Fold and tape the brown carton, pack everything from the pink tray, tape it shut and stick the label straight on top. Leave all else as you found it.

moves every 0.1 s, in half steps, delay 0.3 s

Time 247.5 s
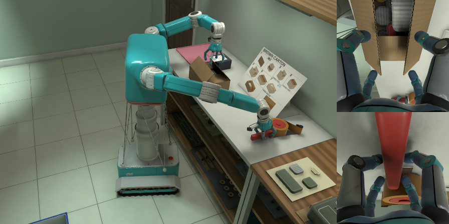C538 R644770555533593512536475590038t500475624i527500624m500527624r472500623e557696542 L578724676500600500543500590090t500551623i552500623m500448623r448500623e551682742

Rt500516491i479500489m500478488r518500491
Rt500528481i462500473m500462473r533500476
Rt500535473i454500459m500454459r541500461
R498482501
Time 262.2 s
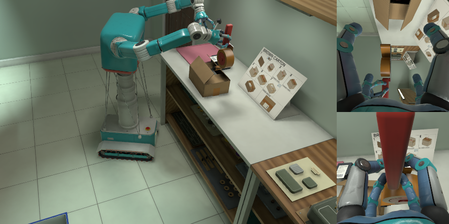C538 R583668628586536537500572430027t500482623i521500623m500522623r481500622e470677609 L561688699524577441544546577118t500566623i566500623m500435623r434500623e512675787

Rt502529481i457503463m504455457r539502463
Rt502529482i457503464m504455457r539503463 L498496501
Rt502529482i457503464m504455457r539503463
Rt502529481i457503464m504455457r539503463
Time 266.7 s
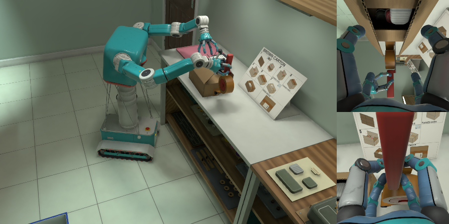C538 R594713633587537532496570429027t500481623i521500623m500522623r480500622e480720609 L571725698522577439548546575106t500560624i560500624m500441624r441500624e520720780

Rt502529482i457503465m505455457r538503465 L499558502t500502500i505500499
Rt502529481i457503464m505455456r538503464 L498558501502500501500i505500499
Rt502529482i457503465m505455457r538503465 L498550501t500502500r499500500
Rt502529482i457503465m505455457r538503465 L499540498i507500499
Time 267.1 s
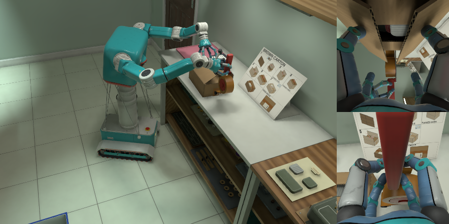C538 R594713633587537532496570429027t500481623i521500623m500522623r480500622e480720609 L571736698522576439549545574110t500562623i560500623m500438623r438500623e522729784

Rt502529482i457503465m505455457r538503465 L499526498t500505499
Rt502529482i457503465m505455457r538503465 Li510500499
Rt502529482i457503465m505455457r538503465 Lt500506499i511500498
Rt502529482i457503465m505455457r538503465 Li512500498
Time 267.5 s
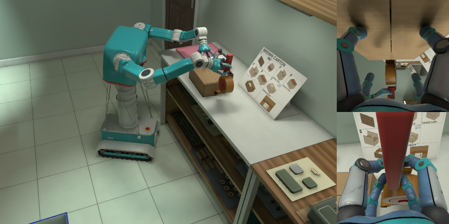C538 R593713634587537532496570429027t500481623i521500623m500522623r480500622e480720609 L571741699522577439550545574109t500560624i558500623m500438623r437500623e523732784

Rt502529482i457503465m505455457r538503465 Lt500507499i513500498
Rt502529482i457503465m505455457r538503465 Li514500498
Rt502529482i457503465m505455457r538503465 Lt500508499i515500497
Rt502529482i457503465m505455457r538503465 L502520499i516500497
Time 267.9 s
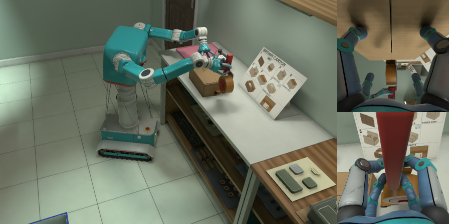C538 R593713634587537532496570429027t500481623i521500623m500522623r480500622e480720609 L571741698521577440550545574109t500560623i558500623m500438623r437500623e523732784

Rt502529482i457503465m505455457r538503465 Lt500509499i517500497
Rt502529482i457503465m505455457r538503465 Lt500509498i518500496
Rt502529482i457503465m505455457r538503465 Lt500510498i519500496
Rt502529482i457503465m505455457r538503465 Li520500495
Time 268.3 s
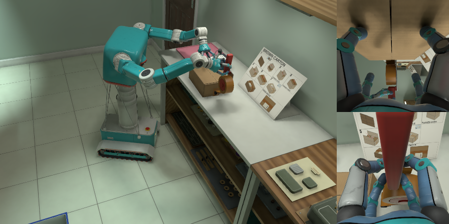C538 R593713634587537532496570429027t500481623i521500623m500522623r480500622e480720609 L571741698521577440550544575109t500560624i558500624m500438623r437500623e523732784

Rt502529482i457503465m505455457r538503465 Lt500511497i521500494
Rt502529481i457503464m506455456r538503465
R497496505t502529481i457503464m506455456r538503465 Lt500511497i522500494
R497496509t502529481i457503464m506455456r538503465 Lt500511497i523500493
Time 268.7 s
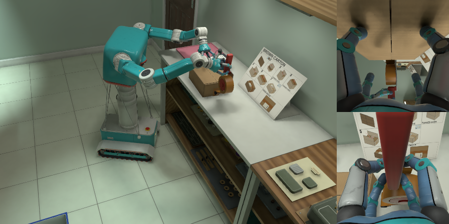C538 R593713634587537532496570429027t500481623i521500623m500522623r480500622e480720609 L571741698521577440550545574109t500560624i558500624m500438623r437500623e523732784

R497496511t502529482i457503465m506455457r538503465
R497496511t502529482i457503465m506455457r538503465 Li524500492
R497496511t502529481i457503464m506455456r538503465 Lt500510498i525500492
R497494511t502529481i457503464m506455456r538503465 Li525500491
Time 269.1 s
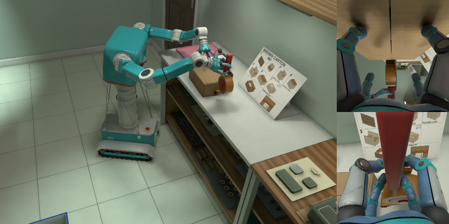C538 R593713635587537532496570429027t500481623i521500623m500522623r480500622e480720609 L571741698521577440550545574111t500562623i559500624m500438623r437500623e523732784

R495494512t502529481i457503464m506455456r538503465 Li526500491
R495496512500502500500t502529481i457503464m506455456r538503465 Li526500491
R497496511t502529482i457503465m506455457r538503466 Li526500491
R497496511t502529482i457503465m506455457r538503466
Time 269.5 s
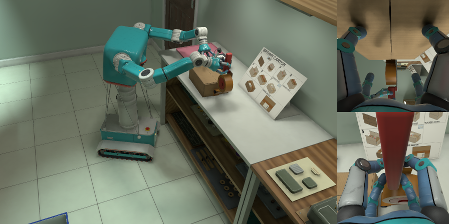C538 R593713637587537532496570429027t500481623i521500623m500522623r480500622e480720608 L571741698521577440550545574112t500563623i560500624m500438623r437500623e523732784

R497496511t502529481i457503464m506455456r538503465 Li526500490
R497496509t502529481i457503464m506455456r538503465 Lt500508498i527500490
R497494511t502529482i457503465m506455457r538503466
R497496511t502529482i457503465m506455457r538503466 L500522500
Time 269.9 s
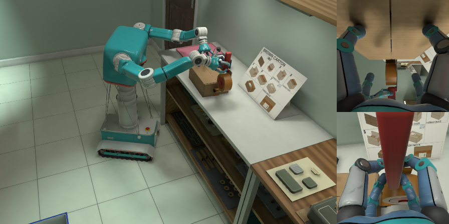C538 R592713640587537531496570429027t500481623i521500623m500522623r480500622e479719608 L571741698522577440549545574113t500564623i561500624m500438623r437500623e522732784

R497496511t502529482i457503465m506455457r538503466 Lt500507498i527500489
R497496511t502529481i457503464m506455456r538503465
R496496514t502529481i457503463m506455456r538503465 Lt500507499i527500489
R499496498500500500500t502529481i456503462m506455456r538503465 Lt500506499i527500489
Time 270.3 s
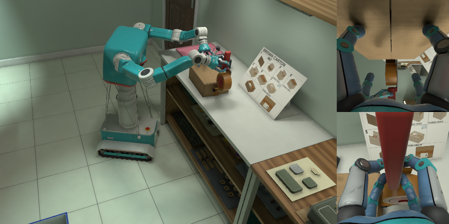C538 R591713642587537531496570428027t500481623i521500623m500522623r480500622e479719608 L571741698521577440549545575113t500564623i561500623m500438623r437500623e522732784

R500496494502500501500t502529482i456503462m506455457r538503466
Rt502529482i457503465m506455457r538503466 Lt500505499
Rt502529482i457503465m506455457r538503466
Rt502529482i457503465m506455457r538503466
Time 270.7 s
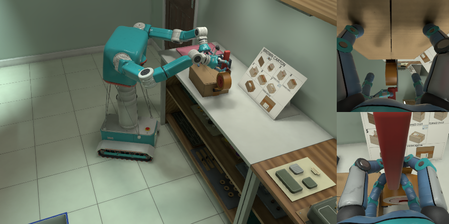C538 R591713642587537531496569428027t500481623i521500623m500522623r480500622e479719608 L571740698522577440549545575113t500565623i563500623m500438623r437500623e522732784

Rt502529482i457503465m506455457r538503466 Lt500504499i525500490
R501494502504500501500t502529482i457503465m506455457r538503466
R504494499514502504500t502529482i457503465m506455457r538503466 Lt500503499
R504492499521502506500t502529481i457503463m506455456r538503465
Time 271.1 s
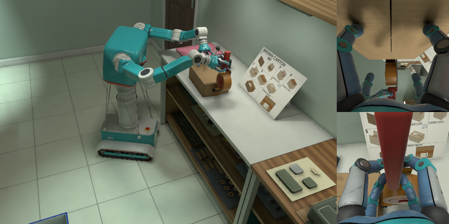C538 R591713642587537531496569428027t500481623i521500623m500522623r480500622e479719608 L571740698522577440549545575113t500564623i563500623m500438623r437500623e522732784

R501492504518500503500t502530481i456503461m506455457r537503466
R499490511t502530480i456503459m506455456r537503466 L499520502t500502500
R499482511t502530481i457503463m506455457r537503467 Li524500491
R498474509t502530480i458503465m506455456r537503466
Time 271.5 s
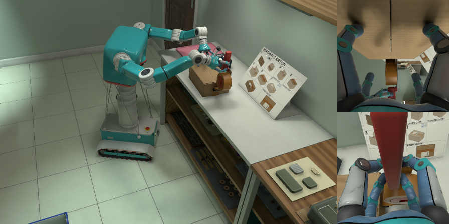C538 R592712641587537533494574433028t500481624i520500623m500522623r481500622e480720609 L571741698521577440549545575113t500564623i564500623m500438623r437500623e522732784

R498470507t502530480i458503465m506455456r537503466 Lt500501500i521500492
R498470507t502530480i457503463m506455456r537503466
R498468507t502530480i457503463m506455456r537503466 Li520500492
R498468507t502530481i457503464m506455457r537503467 Li519500493
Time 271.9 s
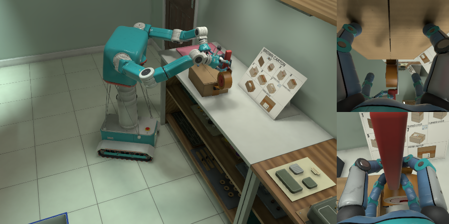C538 R592709641587536533494574433028t500481624i520500623m500522623r481500622e481718609 L571740699521577440548545575113t500564623i566500622m500438623r437500623e522731784

R498470507t502530480i458503464m506455456r537503466 Lt500500501
R498468507t502530481i457503464m506455457r537503467 Li518500494
R496468507505500503500t502530481i457503464m506455457r537503467 Lt500499500
R497468509502500501500t502530481i458503465m506455456r537503467 Lt500499500i517500494
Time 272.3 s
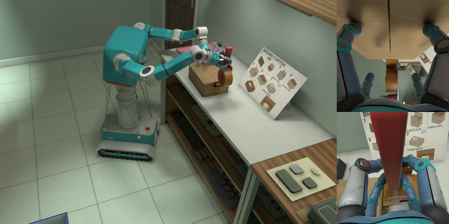C538 R592703641587536533494574433028t500481624i520500623m500522623r481500622e482716611 L571740699521577440548545575113t500564623i566500622m500438623r437500623e523731784

R498474507498502501500t502529481i457503465m506455456r537503467
R498478507498502499500t502529481i457503465m506455456r537503467 Lt500499500i516500494
R495486512498500499500t502529481i457503464m506455456r537503467 Lt500498500i515500494
R493496512t502529481i457503464m506455456r537503467
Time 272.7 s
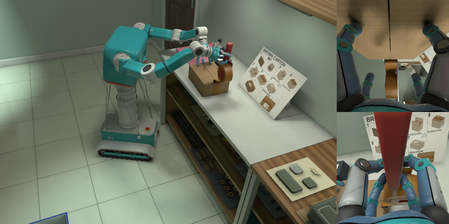C538 R592698643587537533494574433027t500481623i521500623m500522623r481500622e483713613 L571740699521577440549545575113t500564623i566500623m500438623r437500623e522731784

R493508512498500499500t502529481i457503464m506455456r537503467 Lt500498501i514500495
R496516514495500497500t502529481i457503464m506455456r537503467 Lt500497501
R494514516t502529481i457503464m506455456r537503467 Li513500496
R492508521496500499500t502529481i457503464m506455456r537503467 Li513500496
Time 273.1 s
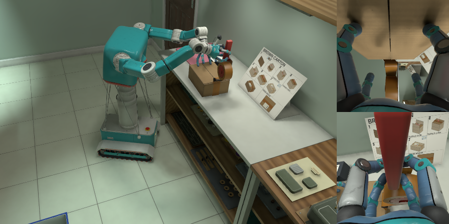C538 R591697645587536532494573432027t500481623i521500623m500522623r481500622e483713612 L571740699521577440549545575113t500564623i566500622m500438623r437500623e522732784

R493510525t502529481i457503464m506455456r537503467 Li513500496
R494508523t502529481i457503464m506455456r537503467 Li513500496
R498508513t502529481i457503464m506455456r537503467
Rt502529481i457503464m506455456r537503467 L501522498i512500497
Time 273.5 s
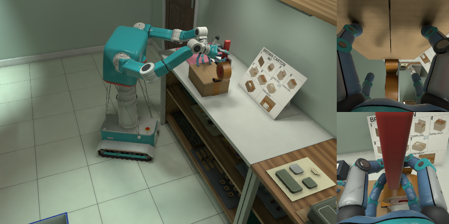C538 R589698650588535531496571430027t500481623i521500623m500522623r481500622e482713612 L571741699520577440549546575110t500562623i565500623m500438623r437500623e522732784

Rt502529481i457503464m506455456r537503467 Lt500501500
Rt502529481i457503464m506455456r537503467
Rt502529481i457503464m506455456r537504467 Li512500497
Rt502529481i457503464m506455456r537504467 Li511500497e505506515
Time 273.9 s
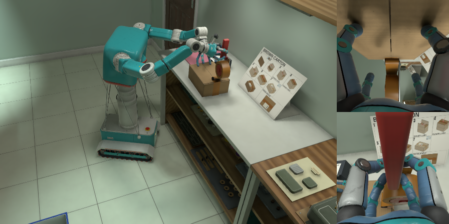C538 R588698652588535531496572430027t500481623i521500623m500522623r481500622e482713612 L571741699520577440549546574110t500562623i564500623m500438623r437500623e523732784

Rt502529481i457503464m506455456r537504468 Le508492525
Rt502529481i457503464m506455456r537504468 L503520497e507484523
Rt502529481i457503464m506455456r537504468 L503520497499500496500t500502500i510500498e506486525
Rt502529481i457503464m506455456r537504468 Le506482525
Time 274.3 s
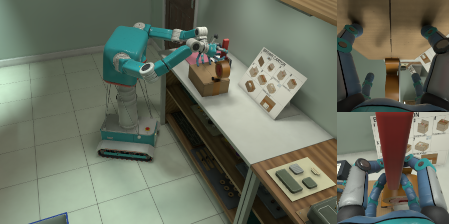C538 R588698652588535531496572430027t500481623i521500623m500522623r481500622e482713612 L571741699520577440549546574110t500562623i564500623m500438623r437500623e523729786

Rt502529481i457503464m506455456r537504468 Le504482520
Rt502529481i457503464m506455456r537504468 L503520497e503486516
Rt502529481i457503464m507455456r537504468 Lt500503499i509500498
Rt502529481i457503464m507455456r537504468
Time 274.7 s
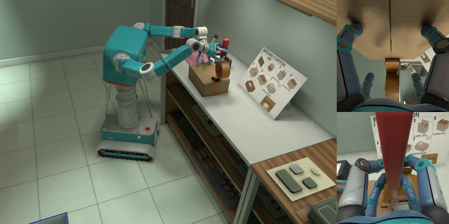C538 R588698652588535531496572430027t500481623i521500623m500522623r481500622e482713612 L571741699520577439549546574110t500562624i564500623m500438623r437500623e524722789

Rt502529481i457503464m507455456r537504468
Rt502529481i457503464m507455456r537504468 Li508500498
Rt502529481i457503464m507455456r537504468 Lt500502500i507500499r501500500
R498508515494500502500t502529481i457503464m507455456r537504468 Lt500492500i492500500m500509500r510500500
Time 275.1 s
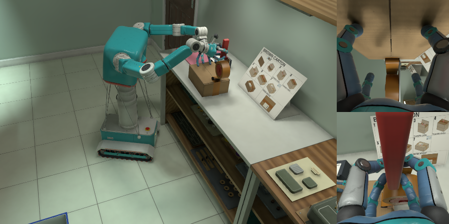C538 R588698652588535531496572430027t500481623i521500623m500522623r481500622e482713612 L570741699520577439549546574111t500562623i564500623m500438623r437500623e524721790

R489508541492500500500t502529481i457503464m507455456r537504468 Lt500489500i488500500m500512500r512500500
R482508560490500501500t502529481i457503464m507455456r537504468 Lt500489500i487500501m500511500r512500500
R483508562492500500500t502529481i457504464m507455456r537504468 Lt500493500i485500501m500511500r512500500
R486508557494500500500t502529481i457504464m507455456r537504468 Li485500501m500512500r512500500
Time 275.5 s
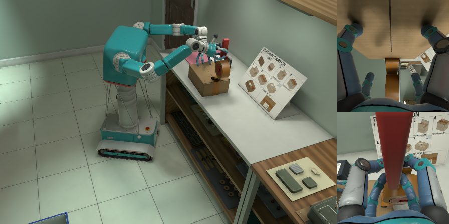C538 R587698656588535531496570429027t500481623i521500623m500522623r481500622e482712612 L570741699519577440549546574098t500556623i561500622m500444623r445500623e524721790

R487508552t502529481i457504464m507455456r537504468 Lt500497500i487500501r505500500
R491510538t502529481i457504464m507455456r537504468 L501488496t500496500i494500500m500505500r505500500
R497510518497500503500t502529481i457504464m507455456r537504468 L499462496498498499500t500494500i496500500m500503500r503500500
Rt502529481i457504464m507455456r537504469 L489452493489492493500t500503501i497500500m500503500
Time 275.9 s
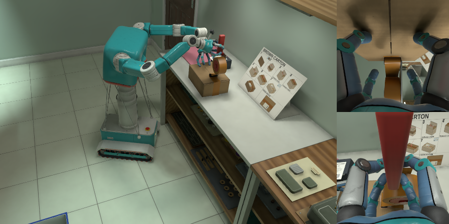C538 R584698667589535529497568427027t500481623i521500623m500522623r481500622e483710614 L571743699521577440549545575078t500547623i546500623m500456623r456500623e524722791

Rt502529481i457504464m507455456r537504469 L476470490481486487500t500486498i475500493m500525493r526500493
Rt502529481i457504464m507455456r537504469 L469488486478482484500t500496500i499500500m500501500r501500500
Rt502529481i457504464m507455456r537504469 L466494485478480484500t500487497i488500497m500512497r513500497
Rt502529481i457504464m507455456r536504469 L464494484476480484500t500503501i512500503m500488503r488500503
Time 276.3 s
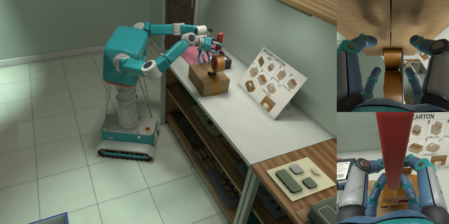C538 R583698670589535529497568427027t500481623i521500623m500522623r481500622e484710614 L569736697529571436547548574065t500543623i535500622m500465623r464500622e524720794

Rt502529481i457504464m507455456r536504469 L464496486476482484500
Rt502529481i457504464m507455456r536504469 L466498483476482484500i510500502m500490502r490500502
Rt502529481i457504464m507455456r536504469 L468496483476480484500t500502500
Rt502529481i457504464m507455456r536504469 L473500485478480484500
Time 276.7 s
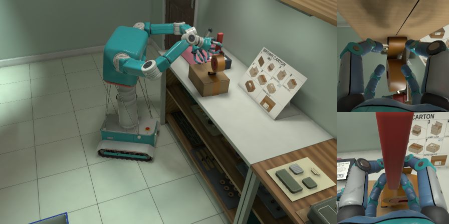C538 R583698670589535530497568427027t500481623i521500623m500522623r481500622e484710614 L563735694545557431543554573055t500536622i533500622m500468623r467500622e526722800

Rt502529481i457504464m507455456r536504469 L481504487478480484500
Rt502529481i457504464m507455456r536504469 L492508488476480484500
Rt502529481i457504464m507455456r536504469 L497510489476480482500
Rt502529481i457504464m507455456r536504469 L498512488478480482500
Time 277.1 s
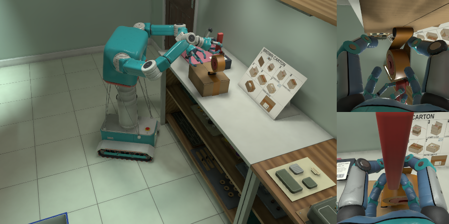C538 R583698670589535530497568427027t500481623i521500623m500522623r481500622e484710614 L557734691561539431540561569066t500540623i539500623m500461624r461500623e526729799

Rt502529481i457504464m507455456r536504469 L498514488478480482500
Rt502529481i457504464m507455456r536504469 L499522490481486487500
Rt502529481i457504464m507455456r536504469 L499532496489492493500e493534490
Rt502529481i457504464m507455456r536504469 L500526500
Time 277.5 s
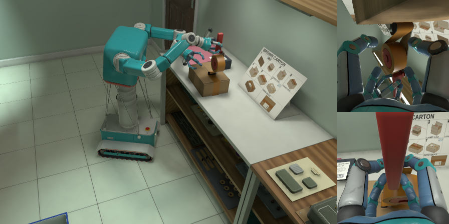C538 R583698670589535530497568427027t500481623i521500623m500522623r481500622e484710614 L556737688574518436538568563066t500540623i540500623m500461624r460500623e525740793

Rt502529481i457504464m507455456r536504469 L500518500
Rt502529481i457504464m507455456r536504469 L499516498
Rt502529481i457504464m507455456r536504469 Lt500503500
Rt502529481i457504464m507455456r536504469 Lt500504500
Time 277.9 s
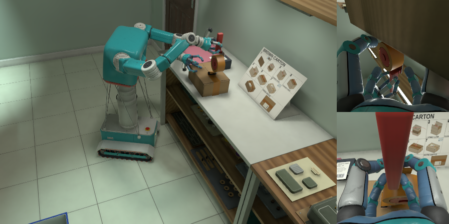C538 R582698670589535529497568427027t500481623i521500623m500522623r481500622e484710614 L556740688579510439539569561063t500537623i540500623m500461624r460500623e524744792

Rt502529481i457504463m507455456r536504469 L499516498t500505500
Rt502529481i457504463m507455456r536504469 L499518498t500505500
R497510511t502529481i457504463m507455456r536504469 Lt500506500
R491510534496500501500t502529481i457504464m507455456r536504470 L502520499
R486508550494500502500t502529481i457504464m507455456r536504470
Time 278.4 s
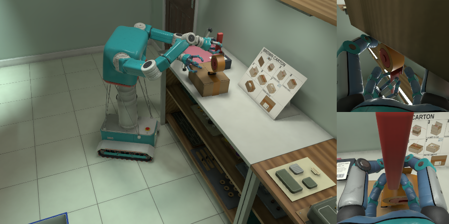C538 R582698670589535529497568427027t500481623i521500623m500522623r481500622e484710614 L556740688579511439539568562063t500537623i540500623m500461624r460500623e524743792

R485508555494500502500t502529481i457504464m507455457r536504470 Lt500506500
R485508555494500502500t502529481i457504464m507455457r536504470e515484521 Lt500506499
R484508559492500500500t502529481i457504464m507455457r536504470 Lt500506499
R482506566489500499500t502529481i457504464m507455457r536504470 Lt500507499
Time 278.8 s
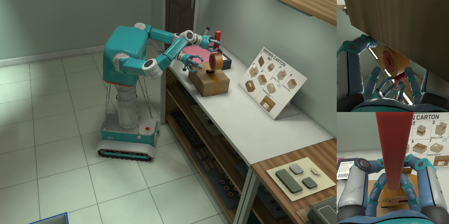C538 R579698680589535529498567425027t500481623i521500623m500522623r480500622e486709617 L556740687578511439539568562064t500538624i540500623m500461624r460500623e524743792

R480506573487500498500t502529481i457504464m507455457r536504470
R479504577485500498500t502529481i457504464m507455457r536504470
R478506580483502499500t502529481i457504464m507455457r536504470 Lt500507499
R476506580484502496500t502529481i457504464m507455457r536504470
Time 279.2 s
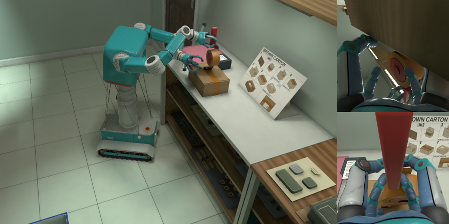C538 R574697696590535526499561421027t500481623i521500623m500522623r480500622e490705623 L556740687578511439539568562065t500539623i540500623m500461624r460500623e524743791

R478506578484500496500t502529481i457504464m507455457r536504470 L501520502
R478506578485500498500t502529481i457504464m507455457r536504470
R476508580485500498500t502529481i457504464m507455457r536504470 L501520502t500507500
R477510576482500497500t502529481i457504464m507455457r536504470 Lt500508500
